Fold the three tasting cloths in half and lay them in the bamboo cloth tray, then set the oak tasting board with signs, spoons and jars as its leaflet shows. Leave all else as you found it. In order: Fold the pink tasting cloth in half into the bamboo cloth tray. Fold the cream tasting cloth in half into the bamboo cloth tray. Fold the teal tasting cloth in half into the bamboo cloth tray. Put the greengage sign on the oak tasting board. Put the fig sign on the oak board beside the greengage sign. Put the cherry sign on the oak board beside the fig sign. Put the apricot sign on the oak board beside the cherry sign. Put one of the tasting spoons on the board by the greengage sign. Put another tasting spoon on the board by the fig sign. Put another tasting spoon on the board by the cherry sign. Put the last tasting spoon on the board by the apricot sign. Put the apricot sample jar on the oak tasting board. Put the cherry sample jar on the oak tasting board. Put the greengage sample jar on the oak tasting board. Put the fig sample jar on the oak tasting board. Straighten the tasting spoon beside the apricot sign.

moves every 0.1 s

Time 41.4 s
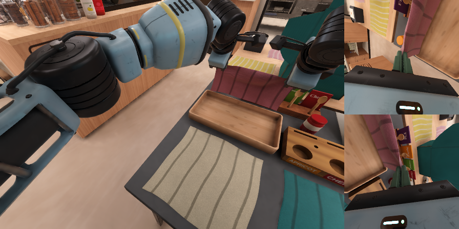C545 R591558344536574556540433563002e615502252 L548557372537574556460567438003e464528298 E508545

hold
hold
E494499
E474496
E446492
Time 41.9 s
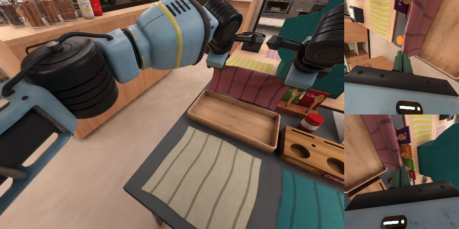C545 R587559346535574557538433564002e615502255 L543557373535574557462567436003e462528297 E506545

E424489
E421489
E440492
hold
hold
